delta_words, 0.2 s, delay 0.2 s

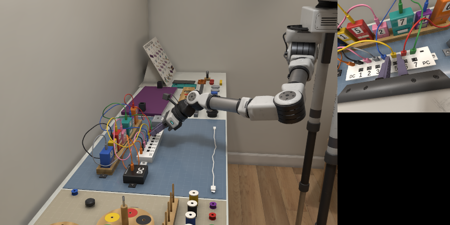R -70 563 1309, -77 63 12, 15 -1 99, 17. Base. Camera 1381, -1 34 94, 100 2 0

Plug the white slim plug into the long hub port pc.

R right 44 up 42 tipaway 6 ccw 7 tipright 9 B500500500
